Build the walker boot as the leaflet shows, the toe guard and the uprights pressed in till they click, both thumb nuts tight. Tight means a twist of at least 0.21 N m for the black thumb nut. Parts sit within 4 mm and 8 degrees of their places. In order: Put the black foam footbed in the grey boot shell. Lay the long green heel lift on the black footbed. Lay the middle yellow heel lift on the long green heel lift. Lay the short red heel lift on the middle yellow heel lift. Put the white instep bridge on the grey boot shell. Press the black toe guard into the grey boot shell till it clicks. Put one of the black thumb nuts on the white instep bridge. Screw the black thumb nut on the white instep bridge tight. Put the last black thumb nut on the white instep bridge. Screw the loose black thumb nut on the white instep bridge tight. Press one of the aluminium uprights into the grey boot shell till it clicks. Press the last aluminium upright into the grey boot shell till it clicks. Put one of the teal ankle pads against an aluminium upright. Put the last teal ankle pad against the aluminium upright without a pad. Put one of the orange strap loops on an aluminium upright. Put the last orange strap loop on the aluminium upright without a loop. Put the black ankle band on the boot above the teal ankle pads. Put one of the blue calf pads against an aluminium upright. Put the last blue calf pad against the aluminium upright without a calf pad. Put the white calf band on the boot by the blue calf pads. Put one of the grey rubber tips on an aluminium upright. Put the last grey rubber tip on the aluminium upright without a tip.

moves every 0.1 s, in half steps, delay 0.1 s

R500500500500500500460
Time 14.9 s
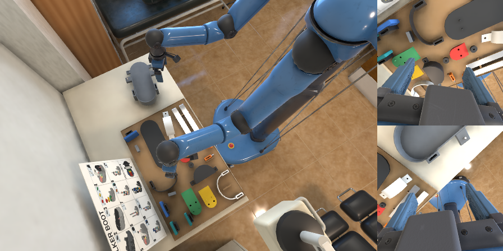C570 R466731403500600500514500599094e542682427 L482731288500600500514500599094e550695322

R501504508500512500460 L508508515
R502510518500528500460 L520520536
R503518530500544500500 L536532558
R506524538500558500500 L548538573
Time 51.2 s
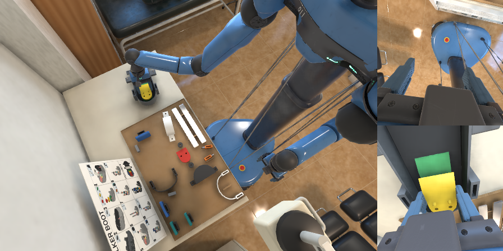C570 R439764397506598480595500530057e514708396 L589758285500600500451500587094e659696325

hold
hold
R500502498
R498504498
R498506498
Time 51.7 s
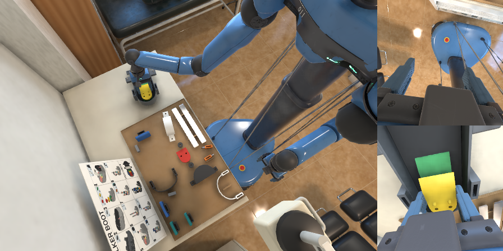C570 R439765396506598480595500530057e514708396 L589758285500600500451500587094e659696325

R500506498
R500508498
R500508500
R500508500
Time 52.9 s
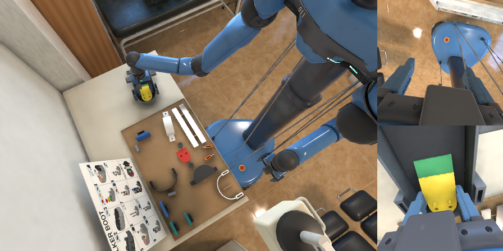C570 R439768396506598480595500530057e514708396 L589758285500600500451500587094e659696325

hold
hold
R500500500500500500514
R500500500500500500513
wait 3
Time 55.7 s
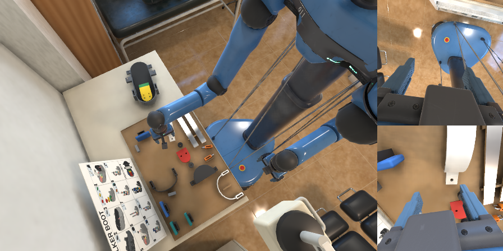C570 R471765325504600498589497545074e533713374 L589758285500600500451500587094e659696325

R580508435502494504500
R562506455500494502500
R539504474500496502500
R519502488
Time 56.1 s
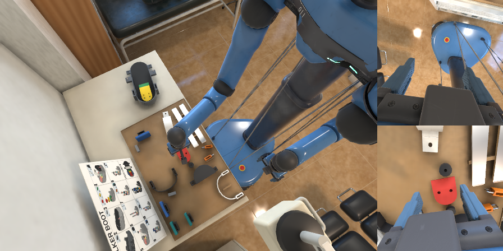C570 R488766312501600500587499549074e540714372 L589758285500600500451500587094e659696325

hold
hold
hold
R498522500498500500500
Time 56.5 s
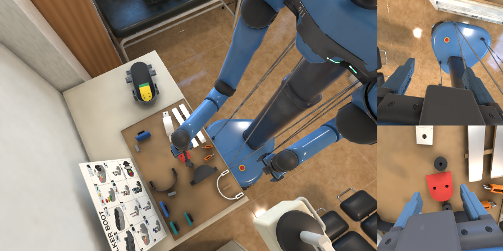C570 R491767310500600500587500550074e540715372 L589758285500600500451500587094e659696325

R500546500
R500552502
R500546500
R500532500
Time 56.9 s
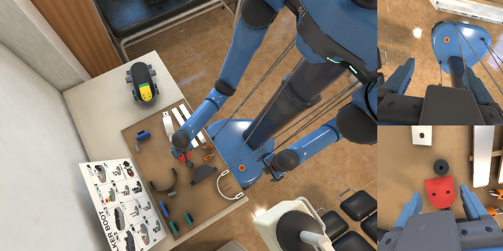C570 R491775310500600500587500550074e541715372 L589758285500600500451500587094e659696325

R500516500
hold
hold
R500500500500502500460
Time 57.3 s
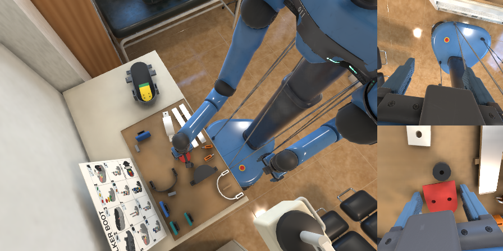C570 R490779310500600500587500550074e541715372 L589758285500600500451500587094e659696325

R500500500500502500460
R500500500500500500460
R500500500500498500460
R500500500500500500490
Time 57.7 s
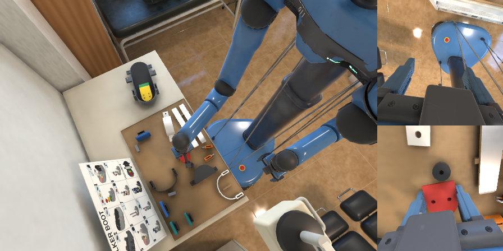C570 R490779310500600500587500549057e541715372 L589758285500600500451500587094e659696325

R500500500500500500490
R500498500500500500490
R500486500
R500472500
R500458502
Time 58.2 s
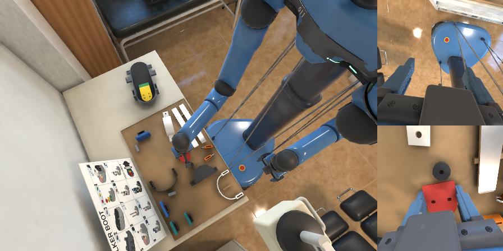C570 R490779310500600500587500549057e541715372 L589758285500600500451500587094e659696325

R500450502
R500458500
R500470500
R500484500
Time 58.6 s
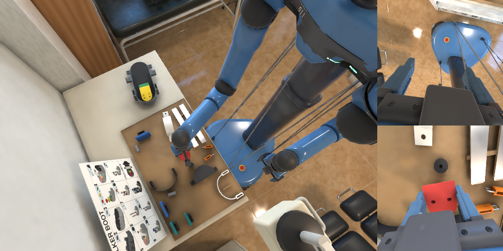C570 R491769310500600499587500549057e541715373 L589758285500600500451500587094e659696325

hold
hold
R487488507
R470478519500502500500
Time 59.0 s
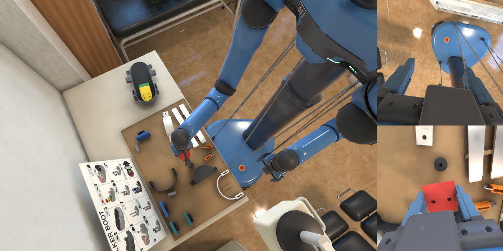C570 R490767310500600500587500549057e541715372 L589758285500600500451500587094e659696325

R450478538500504500500
R431484554500506500500
R417492569500506500500
R410498582500508500500
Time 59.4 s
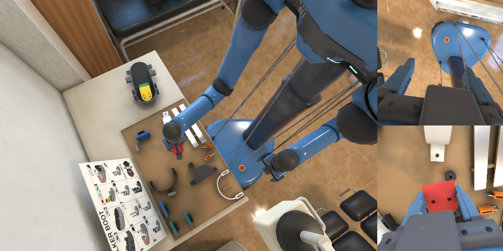C570 R480763318500600499588500547057e537714373 L589758285500600500451500587094e659696325

R413500592500508502500
R420502597502508502500
R428500600502508500500
R433500606500508500500
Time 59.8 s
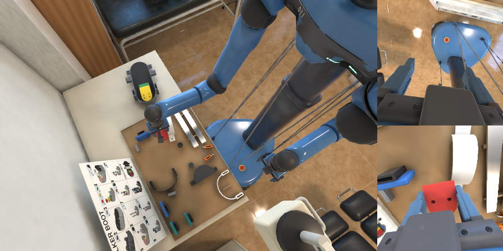C570 R461763338501600499591500541057e530713376 L589758285500600500451500587094e659696325

R439502611500506502500
R446502612502506502500
R454500616502508502500
R462500619502508500500
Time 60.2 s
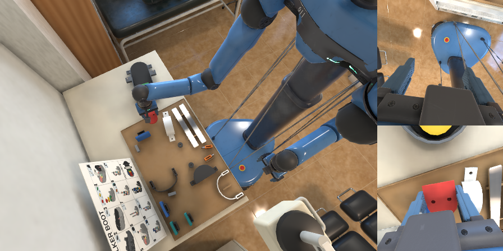C570 R447763362501600499593500537057e524712382 L589758285500600500451500587094e659696325

R470500616500506500500
R477500607500506500500
R487500582
R492498553502504502500
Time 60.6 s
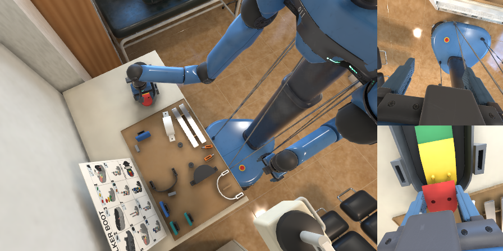C570 R440763387501600498595500531057e520710389 L589758285500600500451500587094e659696325

R497498525
hold
hold
hold
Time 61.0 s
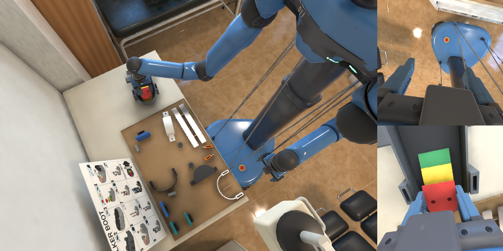C570 R439763394500600499595500530057e519710392 L589758285500600500451500587094e659696325

R500500500
R500504500
R500506500
R500506500
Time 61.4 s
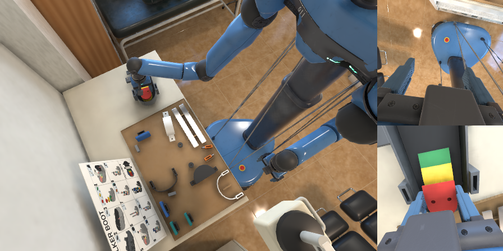C570 R439763394500600499595500530057e519710391 L589758285500600500451500587094e659696325

R500506500
R500506500
R500508500
R500508500
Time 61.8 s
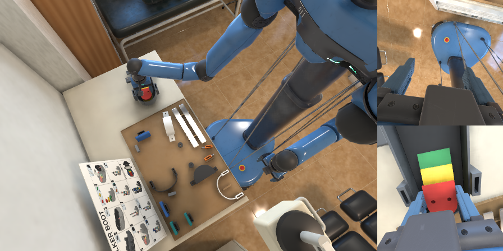C570 R439765394500600499595500530057e519710391 L589758285500600500451500587094e659696325

R500508500
R500510500
R500508500
R500500500
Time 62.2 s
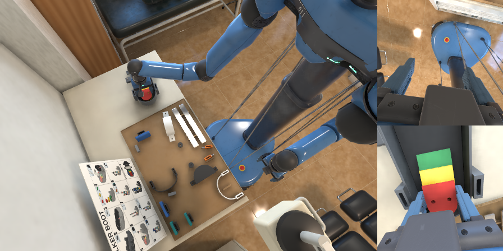C570 R439767394500600499595500530057e519710391 L589758285500600500451500587094e659696325

hold
R500500500
hold
hold
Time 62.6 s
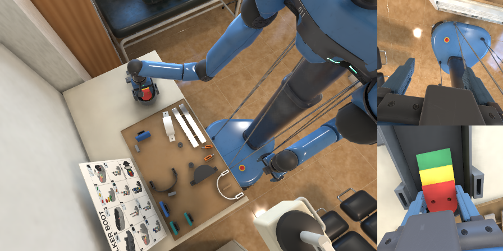C570 R439767394500600499595500530057e519710391 L589758285500600500451500587094e659696325

hold
R500500500500500500514
R500500500500498500513
hold
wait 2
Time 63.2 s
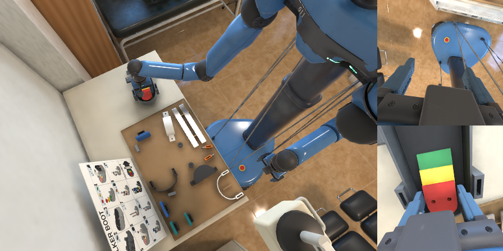C570 R439767394500600499595500531070e519710391 L589758285500600500451500587094e659696325

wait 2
R502494500
R502486500
R500474498
R501462494
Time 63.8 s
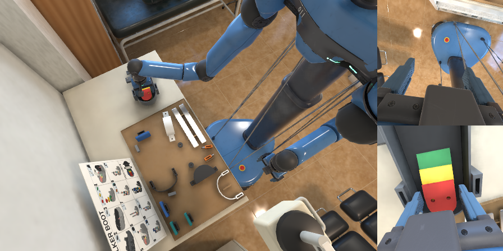C570 R439765394500600499595500531070e519710391 L589758285500600500451500587094e659696325

R508460481498502498500
R516466464494502499490
R528478443492500499500
R538492424490500499500
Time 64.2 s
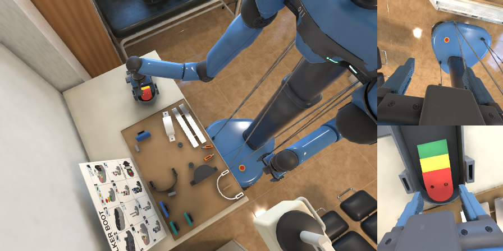C570 R441757390500600497596501530070e520711390 L589758285500600500451500587094e659696325

R547504411488502499500
R556510406486502498500
R562512407483502496500
R569510410483504494500
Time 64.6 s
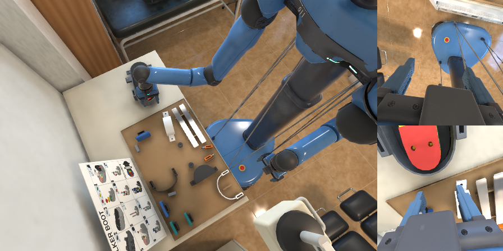C570 R451757371501599488596502529060e529714387 L589758285500600500451500587094e659696325

R570508416485504494500
R567506427487502493500
R552504444489500495500
R536502464492500497500
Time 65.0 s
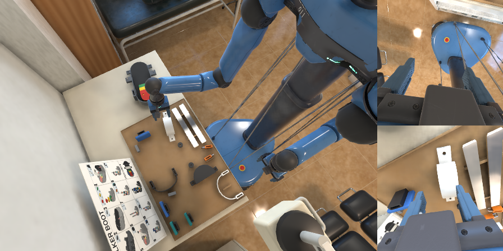C570 R466759353505597478596501526060e539716386 L589758285500600500451500587094e659696325

R518502482496500496500
hold
R500500500
hold
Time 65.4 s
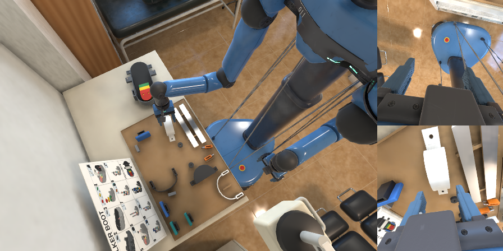C570 R471760348507597475596500527060e542717386 L589758285500600500451500587094e659696325

hold
R500518502
R500540502500502500500
R500550502
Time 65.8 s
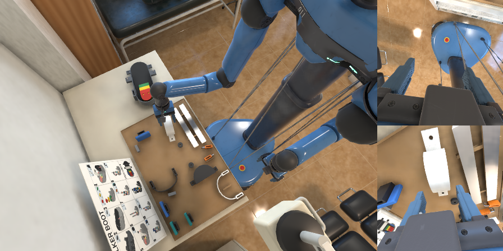C570 R471763348507596475596500526060e543717386 L589758285500600500451500587094e659696325

R500550500
R500536500
R500518500
R500506500
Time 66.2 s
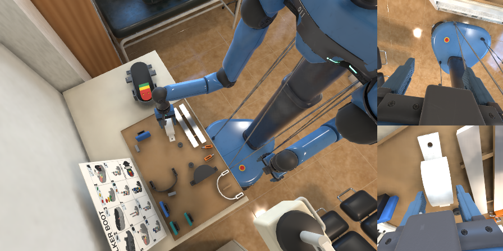C570 R471772348507596475597500526060e544717386 L589758285500600500451500587094e659696325

hold
R500500500500500500460
R500500500500500500460
R500500500500500500460
R500498500500500500460
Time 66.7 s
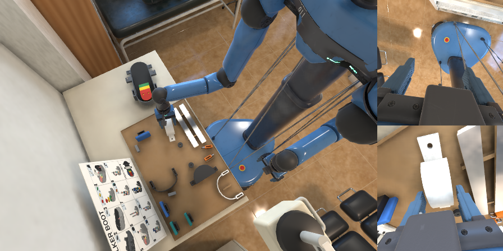C570 R471772348507596475597500526056e544717386 L589758285500600500451500587094e659696325

R500498500500500500490
R500500500500500500490
R500498500500500500490
R500488500
R500476502
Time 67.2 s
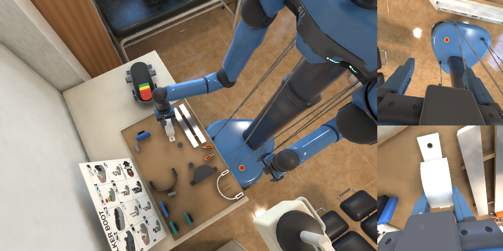C570 R471772348507596475597500526043e544717386 L589758285500600500451500587094e659696325

R500462502
R502450500
R500454500
R500468500
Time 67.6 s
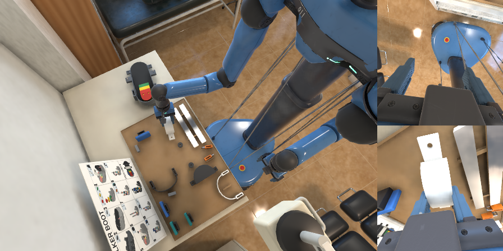C570 R471764348507596475597500525043e543717386 L589758285500600500451500587094e659696325

R500482500500500500500
hold
hold
R489488509500508500500
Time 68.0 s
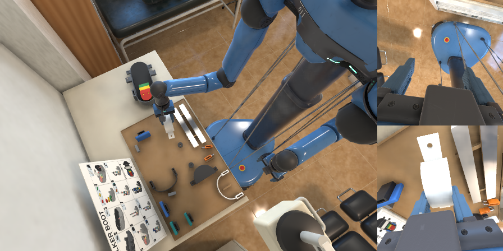C570 R471760348507597475597500526043e543717386 L589758285500600500451500587094e659696325

R474476521502520500500
R454474539502534500500
R438480557502546500500
R427488574502556500500
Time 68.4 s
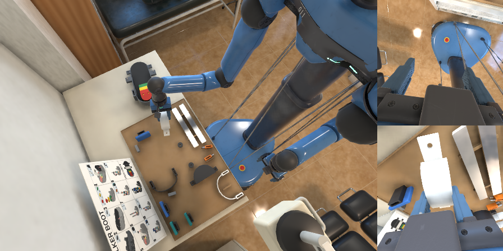C570 R466756353503597475599500511043e540716386 L589758285500600500451500587094e659696325

R421492587504562502500
R424494597504564500500
R430494602502564500500
R437492607502564502500
